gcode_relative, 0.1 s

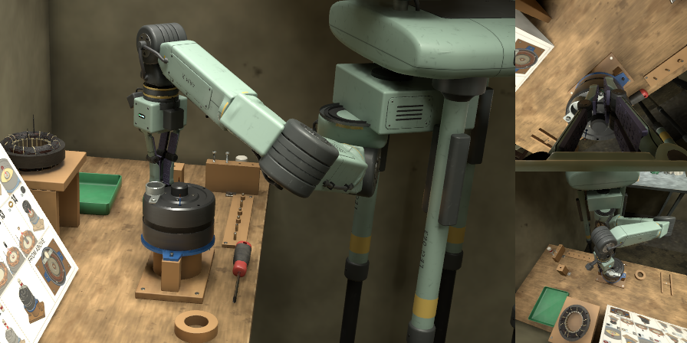R 582 -62 182, 0 0 -100, -91 -42 0, 8. Base. Camera 954 1372 768, -34 -87 -36, -94 34 6

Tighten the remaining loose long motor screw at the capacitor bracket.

G91 G1 X-1.5 Y0.2 Z0.0 A0.0 B0.1 C-12.5 S6.6
